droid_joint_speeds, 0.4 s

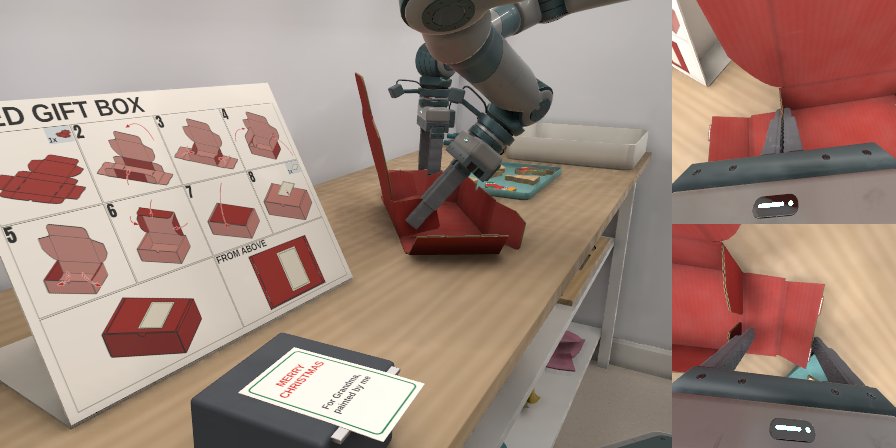R joints 83 33 -109 91 81 -66 36, 634 -196 30, 3 1 -100, 42 -91 0, 108. L joints 80 17 -121 117 36 -94 138, 568 115 38, 58 27 -77, 43 -90 0, 2. Torso joints 717. Base. Camera 299 1039 315, 39 -87 -29, -91 -41 0

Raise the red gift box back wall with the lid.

[0.00, 0.00, 0.00, -0.01, 0.00, 0.00, -0.01, 0.16, -0.12, -0.12, -0.11, -0.05, -0.23, -0.24, 0.13, 1.00, 0.000, 0.000, 0.000, 0.000]
